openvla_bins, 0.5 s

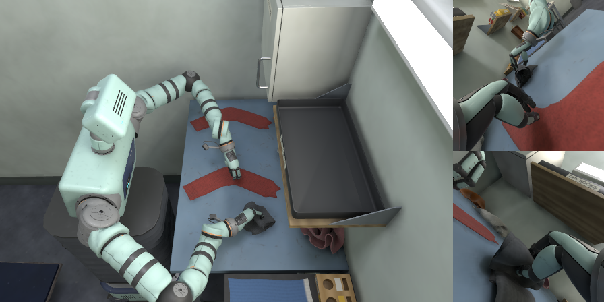R 118 242 1128, 64 20 74, 63 -70 -35, 7, tips 12 22 105, 18 42 105, 3 42 108. L 29 103 1249, 10 72 69, -48 -57 67, 9, tips 13 -29 104, 18 -50 105, 3 -50 105. Base. Camera 1072, -2 -63 -77

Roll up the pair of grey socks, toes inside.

125 130 128 119 116 139 1 125 111 140 130 146 137 127 144 135 130 128 128 128 126 126 29 128 128 128 128 128 128 128 128 128 128 128 128
